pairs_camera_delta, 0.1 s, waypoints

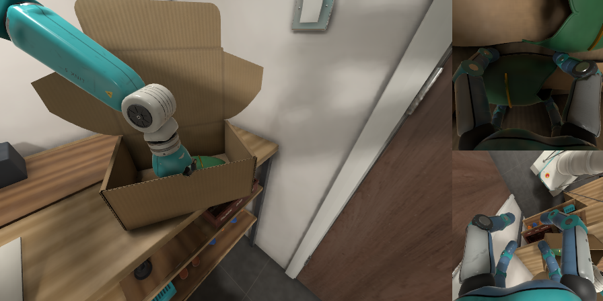R 253 -36 95, 0 81 59, -91 -24 33, 52, tips 0 -33 123, 33 0 123, 0 33 123, -33 0 123. L -109 96 419, 11 80 59, 44 -57 70, 96, tips 0 53 123, 58 0 123, 0 -56 123, -43 0 123. Base. Head 24 36. Camera 1151, 0 -81 -59

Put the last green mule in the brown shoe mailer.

R: position x=+0 y=+0 z=+0 rotation rx=+0.0 ry=-0.1 rz=-0.1 thumb thumb_x=+0 thumb_y=+0 thumb_z=+0 index index_x=+0 index_y=+0 index_z=+0 middle middle_x=+0 middle_y=+0 middle_z=+0 ring ring_x=+0 ring_y=+0 ring_z=+0 | L: position x=+0 y=+1 z=+0 rotation rx=-0.3 ry=+0.4 rz=-0.7 grip=+8 thumb thumb_x=+0 thumb_y=+5 thumb_z=+0 index index_x=+5 index_y=+0 index_z=+0 middle middle_x=+0 middle_y=-5 middle_z=+0 ring ring_x=-5 ring_y=+0 ring_z=+0 | base forward=+1 left=+0 turn_left=+0.0 | head pan=-0.2 tilt=+0.0
